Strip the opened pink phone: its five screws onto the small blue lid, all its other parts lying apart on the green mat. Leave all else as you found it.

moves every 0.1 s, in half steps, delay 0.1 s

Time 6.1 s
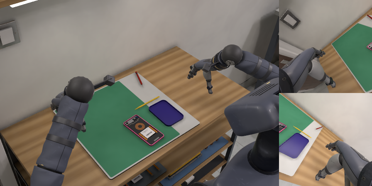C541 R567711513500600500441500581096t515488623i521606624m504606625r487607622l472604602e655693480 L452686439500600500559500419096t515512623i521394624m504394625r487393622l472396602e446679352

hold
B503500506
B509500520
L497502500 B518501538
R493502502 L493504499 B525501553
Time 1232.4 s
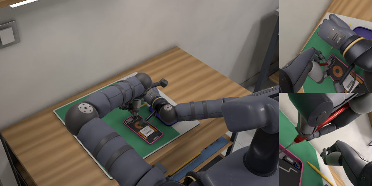C541 R505736526475564573448428545000t535565602i521542564m505540564r490538559l478538555e610708476 L498734488500597476545478413000t518464607i519443608m506455563r490457556l478458551e464663413

L501504498500468500500
L501504498499470502500
L501504498499470502500
L501506498498470499500e515496513
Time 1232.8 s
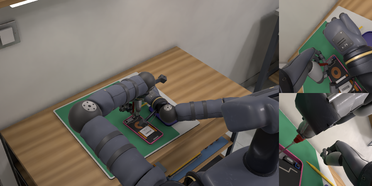C541 R505736526475564573448428545000t535565602i521542564m505540564r490538559l478538555e610708476 L499734488505597477564479426000t518464607i519443608m506455563r490457556l478458551e466663415

L501504498498470499500
L501504498499470502500
L501506498499470502500
L501506498500470500500
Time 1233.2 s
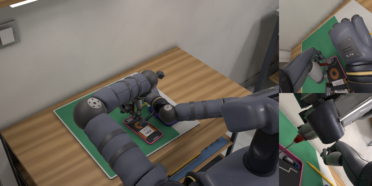C541 R505736526475564573448428545000t535565602i521542564m505540564r490538559l478538555e610708476 L499734488510597479579479442000t518464607i519443608m506455563r490457556l478458551e469662418

L501504498498470499500
L501504498498470499500
L501506498500470500500
L501504498499470502500
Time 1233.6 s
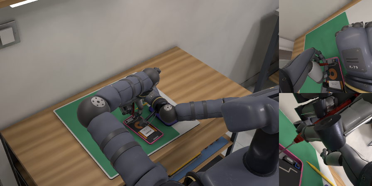C541 R505736526475564573448428545000t535565602i521542564m505540564r490538559l478538555e610708476 L499734488515597482590478462000t518464607i519443608m506455563r490457556l478458551e471663420

L501504498497468500500
L501506498498468499500e514502511
L501506498498470499500
L501504498500470500500
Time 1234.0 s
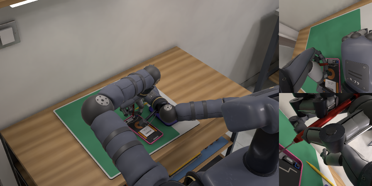C541 R505736526475564573448428545000t535565602i521542564m505540564r490538559l478538555e610708476 L499734488519597486596478483000t518464607i519443608m506455563r490457556l478458551e474663422

L501504498500470500500
L501506498498470499500
L501504498498470499500
L503504500497470500500
